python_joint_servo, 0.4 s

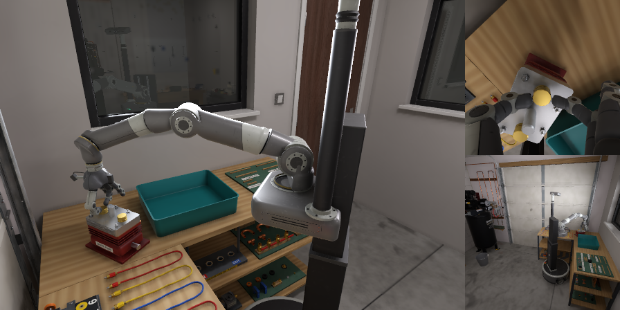R joints -20 66 -6 45 -18 82 64, 777 227 164, 0 0 -100, 32 -95 0, 33, tips 0 -30 158, 30 113 167, 0 27 161, -30 114 165. Torso joints 834. Base. Camera -89 884 753, 37 -86 -35, -92 -40 0
arm.servo_j([-0.345, 1.152, -0.099, 0.779, -0.316, 1.436, 1.109])
arm.gripper.move(0.033)
arm.move_thumb(0.000, -0.030, 0.158)
arm.move_index(0.030, 0.113, 0.167)
arm.move_middle(0.000, 0.027, 0.161)
arm.move_ring(-0.030, 0.114, 0.165)
torso.move(0.834)
base.move(0.000, 0.000, 0.000)

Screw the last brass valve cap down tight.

arm.servo_j([-0.307, 1.155, 0.002, 0.772, -0.415, 1.438, 0.517])
arm.gripper.move(0.013)
arm.move_thumb(0.000, -0.023, 0.155)
arm.move_index(0.030, 0.122, 0.159)
arm.move_middle(0.000, 0.017, 0.157)
arm.move_ring(-0.030, 0.123, 0.159)
